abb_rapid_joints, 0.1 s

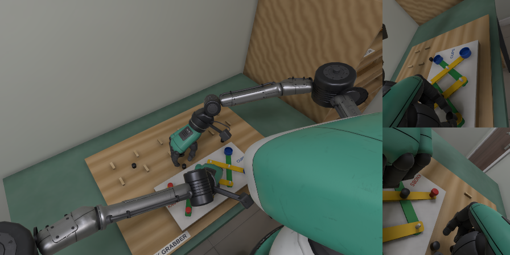R joints 109 43 -110 102 116 -43 -39, 488 -40 847, 0 0 -100, 10 99 0, 17, tips 15 24 124, 15 70 126, 6 43 74, -10 40 66, -22 39 59. L joints 115 37 -110 138 57 -51 59, 339 -35 869, 0 0 -100, -57 83 0, 3, tips 15 -33 124, 16 -57 126, 6 -46 62, -10 -43 56, -22 -42 51. Torso joints 191. Base. Camera 109 220 1502, 54 -41 -73, -59 -81 2
T_ROB_R: MoveAbsJ [108.9,42.7,-109.7,101.7,116.3,-43.1,-39.2], vmax, fine, tool0;
T_ROB_R: g_MoveTo 17.2;
T_ROB_R: Set_thumb [15.4,24.3,124.2];
T_ROB_R: Set_index [15.0,69.9,125.8];
T_ROB_R: Set_middle [6.2,43.0,73.7];
T_ROB_R: Set_ring [-9.5,40.4,65.5];
T_ROB_R: Set_little [-21.7,39.5,59.1];
T_ROB_L: MoveAbsJ [114.7,37.2,-109.7,137.6,56.6,-50.6,58.7], vmax, fine, tool0;
T_ROB_L: g_MoveTo 3.5;
T_ROB_L: Set_thumb [15.0,-33.0,124.4];
T_ROB_L: Set_index [16.0,-57.3,125.6];
T_ROB_L: Set_middle [6.3,-45.6,62.4];
T_ROB_L: Set_ring [-9.8,-42.5,55.9];
T_ROB_L: Set_little [-21.8,-41.5,51.1];
Set_torso [190.5];
Set_base [0.0,0.0,0.0];

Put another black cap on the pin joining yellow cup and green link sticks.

T_ROB_R: MoveAbsJ [108.2,42.0,-111.5,101.2,116.3,-41.0,-40.1], vmax, fine, tool0;
T_ROB_R: g_MoveTo 9.3;
T_ROB_R: Set_thumb [14.4,29.3,124.2];
T_ROB_R: Set_index [15.1,63.1,125.3];
T_ROB_R: Set_middle [6.4,43.2,73.5];
T_ROB_R: Set_ring [-9.5,40.4,65.6];
T_ROB_R: Set_little [-21.5,39.5,58.8];
T_ROB_L: MoveAbsJ [114.7,36.9,-110.9,137.2,55.4,-49.3,59.4], vmax, fine, tool0;
T_ROB_L: g_MoveTo 0.0;
T_ROB_L: Set_thumb [17.1,-44.0,121.0];
T_ROB_L: Set_index [17.8,-46.1,121.6];
T_ROB_L: Set_middle [6.2,-45.0,63.1];
T_ROB_L: Set_ring [-9.9,-42.7,55.5];
T_ROB_L: Set_little [-21.1,-40.7,51.7];
Set_base [0.1,-0.1,0.0];
